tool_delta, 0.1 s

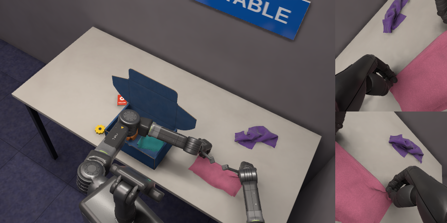R 414 1467 694, -2 100 -5, 38 5 93, 0, tips 14 52 119, 21 56 125, 4 57 125, -12 54 122, -28 56 110. L 239 1468 803, -3 100 -4, -67 -5 -74, 0, tips 13 -52 119, 22 -49 123, 4 -58 126, -13 -54 122, -28 -55 110. Base. Camera 2297, 3 81 59, 100 -4 0

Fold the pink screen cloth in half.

R499501498499500500512t501482505i500502500m500502500r500505500l500505500 L499498497500500500510t502518505i500491502m500500499r500495500l500495500 B500500500
